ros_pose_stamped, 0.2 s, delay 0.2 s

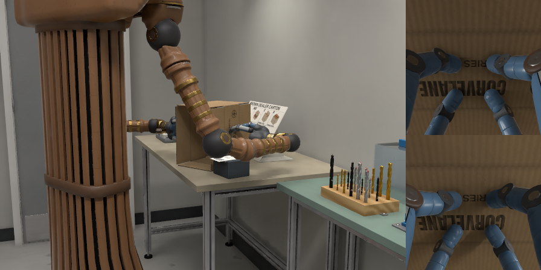R 529 -250 144, -3 100 0, 70 2 71, 50, tips 0 -34 178, 35 0 179, 0 36 180, -35 0 179. L 519 -7 145, 4 -100 0, -71 -2 -71, 50, tips 0 36 180, 34 0 179, 0 -34 178, -35 1 179. Base. Camera -1072 -1420 467, 75 64 -16, 65 -76 0
right_pose: {position: {x: 0.5294, y: -0.2503, z: 0.1436}, orientation: {x: -0.259, y: -0.657, z: -0.650, w: 0.279}}
right_gripper: {position: 0.0504}
right_thumb: {thumb_x: 0.0000, thumb_y: -0.0336, thumb_z: 0.1782}
right_index: {index_x: 0.0345, index_y: 0.0002, index_z: 0.1788}
right_middle: {middle_x: 0.0003, middle_y: 0.0363, middle_z: 0.1796}
right_ring: {ring_x: -0.0348, ring_y: 0.0001, ring_z: 0.1786}
left_pose: {position: {x: 0.5186, y: -0.0070, z: 0.1450}, orientation: {x: 0.282, y: -0.650, z: 0.657, w: 0.258}}
left_gripper: {position: 0.0504}
left_thumb: {thumb_x: 0.0000, thumb_y: 0.0360, thumb_z: 0.1797}
left_index: {index_x: 0.0345, index_y: 0.0005, index_z: 0.1785}
left_middle: {middle_x: 0.0001, middle_y: -0.0340, middle_z: 0.1784}
left_ring: {ring_x: -0.0348, ring_y: 0.0006, ring_z: 0.1790}
base: {forward: 0.0000, left: 0.0000, turn_left: 0.000}

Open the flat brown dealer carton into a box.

right_pose: {position: {x: 0.5347, y: -0.2208, z: 0.1874}, orientation: {x: -0.336, y: -0.622, z: -0.609, w: 0.359}}
right_gripper: {position: 0.0516}
right_thumb: {thumb_x: 0.0000, thumb_y: -0.0367, thumb_z: 0.1801}
right_index: {index_x: 0.0353, index_y: 0.0001, index_z: 0.1793}
right_middle: {middle_x: -0.0009, middle_y: 0.0353, middle_z: 0.1785}
right_ring: {ring_x: -0.0351, ring_y: -0.0001, ring_z: 0.1787}
left_pose: {position: {x: 0.5233, y: 0.0124, z: 0.1884}, orientation: {x: 0.358, y: -0.609, z: 0.622, w: 0.337}}
left_gripper: {position: 0.0589}
left_thumb: {thumb_x: 0.0000, thumb_y: 0.0414, thumb_z: 0.1812}
left_index: {index_x: 0.0351, index_y: -0.0006, index_z: 0.1794}
left_middle: {middle_x: -0.0002, middle_y: -0.0364, middle_z: 0.1790}
left_ring: {ring_x: -0.0348, ring_y: -0.0004, ring_z: 0.1790}
